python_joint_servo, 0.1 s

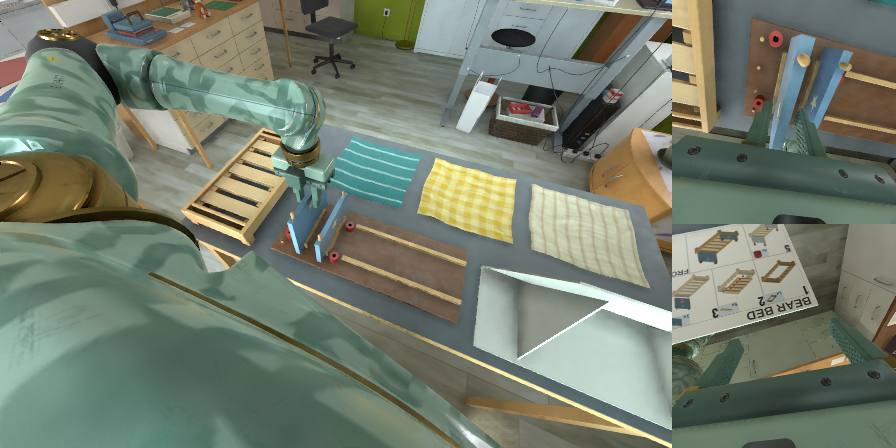R joints 141 38 -141 70 -111 130 -51, 478 -427 385, -20 -28 -94, 32 -93 20, 110. L joints 91 72 -101 130 111 -97 102, 335 301 130, -1 -1 -100, 24 -97 0, 30. Torso joints 420. Base. Head 37 56. Camera 97 43 545, 44 34 -83, 60 -80 0
right.servo_j([2.456, 0.670, -2.458, 1.224, -1.943, 2.268, -0.886])
right.gripper.move(0.110)
left.servo_j([1.593, 1.263, -1.756, 2.275, 1.936, -1.686, 1.783])
left.gripper.move(0.030)
torso.move(0.420)
base.move(0.000, 0.000, 0.000)
head.move(0.649, 0.981)

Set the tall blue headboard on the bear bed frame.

left.servo_j([1.562, 1.260, -1.763, 2.267, 1.890, -1.655, 1.770])
